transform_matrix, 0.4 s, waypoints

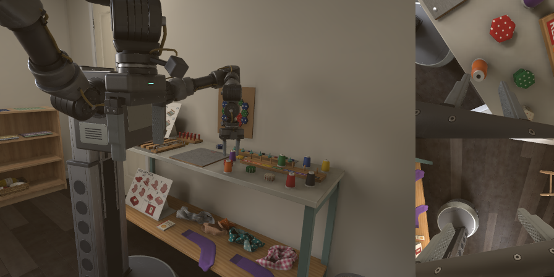R 426 -468 1115, 0 0 -100, 0 -100 0, 110. L 410 297 895, 1 0 -100, 87 49 1, 50. Base. Camera 678 -840 1226, -31 92 -22, 95 33 2
right matrix: 1.000 -0.001 0.000 0.426 -0.001 -1.000 0.000 -0.468 0.000 0.000 -1.000 1.115; gripper: 0.110
left matrix: -0.488 0.873 0.006 0.410 0.873 0.488 0.002 0.297 -0.001 0.006 -1.000 0.895; gripper: 0.050
base: 0.000 0.000 0.000

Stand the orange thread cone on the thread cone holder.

left matrix: -0.496 0.868 -0.002 0.400 0.868 0.496 -0.003 0.290 -0.002 -0.003 -1.000 0.849
